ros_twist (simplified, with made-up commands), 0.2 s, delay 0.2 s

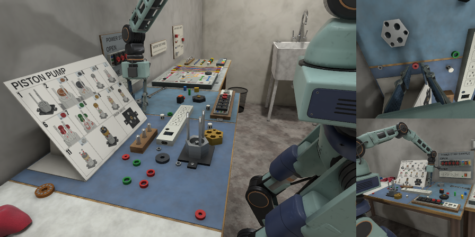R 642 -82 33, -4 14 -99, -96 -27 0, 31. Base. Camera 158 589 368, 37 -82 -44, -92 -40 -3

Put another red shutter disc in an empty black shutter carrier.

twist: {linear: {x: 0.000, y: 0.000, z: 0.000}, angular: {x: 0.00, y: 0.00, z: 0.00}}
gripper: {position: 0.031}
cmd_vel: {linear: {x: 0.000, y: 0.000}, angular: {z: 0.00}}
